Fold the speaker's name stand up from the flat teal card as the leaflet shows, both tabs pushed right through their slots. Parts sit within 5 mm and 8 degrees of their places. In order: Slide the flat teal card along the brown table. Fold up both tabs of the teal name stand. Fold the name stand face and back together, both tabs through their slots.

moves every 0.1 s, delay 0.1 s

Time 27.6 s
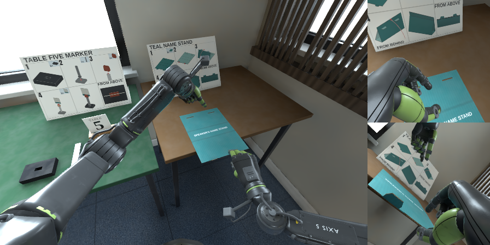C544 R546626332497563577480424562017t515524624i515569626m507543574r490541566l478539559e620589252 L518594386560580504529483406017t515476624i515431625m507456574r490460566l479461560e445589314

R499507498512499504500e494510499 L494496549498500501500
R499505498507499503500 L496498531
hold
L498500500
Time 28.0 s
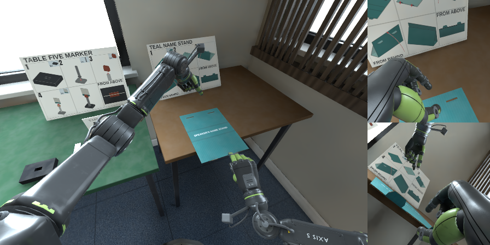C544 R546629332493552585484415551017t515524624i515569626m507543574r490541566l478539559e618594250 L516593402560580501529480406017t515476624i515431625m507456574r490460566l479461560e453576319

hold
R499499500501500499500
R499503505506501501500 L499499500500499500500
R497507509512501503500t500504500i500497500
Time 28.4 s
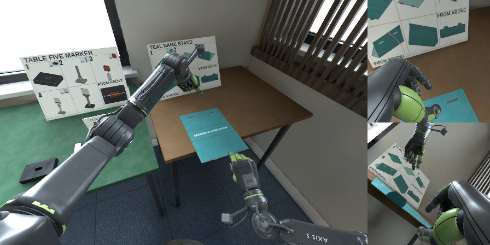C544 R546629332493551586483415549017t515524624i515569626m507543574r490541566l478539559e618594251 L516593402560580502530481407017t515476624i515431625m507456574r490460566l479461560e453577319

R495508512514500504500t501507499i501493499r500500499 L498498500
R494507513515500505500t500503500i500497500r500499500 L498497500500499500500
R494505514515500505500 L498496500
R494504513514500505500 L498497500
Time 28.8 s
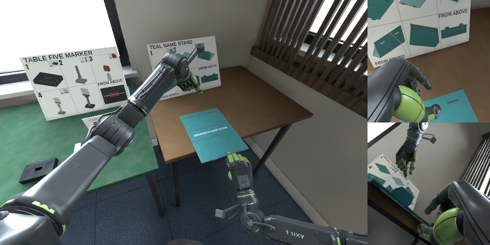C544 R544632338491531595490405530010t515529624i515564625m507543574r490540566l478539559e611602254 L516593403560580503531480407017t515476624i515431625m507456574r490460566l479461560e453576319

R496501509509500503500
hold
L499498499
R499499499t500504500i501494500
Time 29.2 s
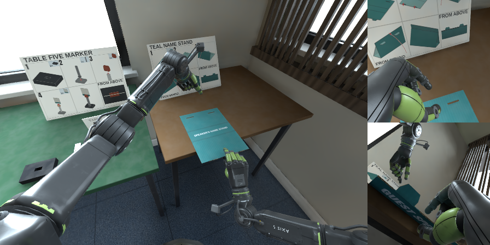C544 R543632341490520598493402519011t515528624i515565626m507543574r490540566l478539559e605606257 L516592403560580503531480407017t515476624i515431625m507456574r490460566l479461560e453576319

hold
Rt500504500i501494500
Rt500505500i500494500
Ri500494500
